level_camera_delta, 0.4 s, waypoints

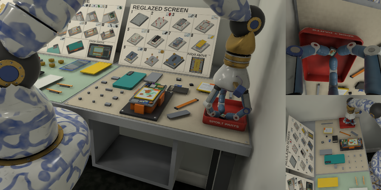R 229 310 541, -4 100 1, -77 -4 64, 19, tips 0 -18 132, 16 9 133, -15 8 132. Base. Camera 324, 1 42 91, 100 -3 0

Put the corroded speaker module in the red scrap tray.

R499505500500500500485t500503499i497498498m502499499 B500500500
